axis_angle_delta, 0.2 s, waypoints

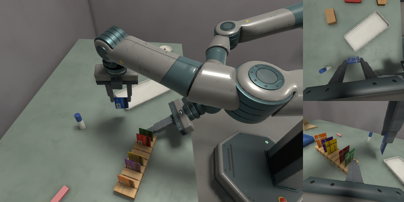R 721 278 46, 78 35 -52, 41 -91 0, 0. L 848 209 139, 11 -20 -97, -95 -30 -4, 53. Camera 638 626 604, 14 -67 -73, -97 -22 2

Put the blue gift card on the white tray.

right position: 0.0 -0.1 -0.4; rotation: -0.36 0.93 -0.06 0.6
left position: 1.6 -10.4 -2.4; rotation: -0.51 -0.15 0.85 19.4; gripper: 4.8
